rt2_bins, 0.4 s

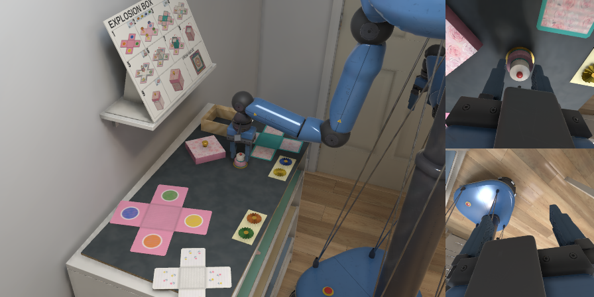R 289 -369 966, 0 0 -100, 0 -100 0, 94. L 355 452 920, 0 0 -100, -75 -66 0, 45. Base. Camera -786 1111 1881, 73 -37 -58, -45 -89 1

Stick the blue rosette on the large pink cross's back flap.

0 128 128 128 128 128 128 0 128 128 133 128 128 128 134 128 128 128
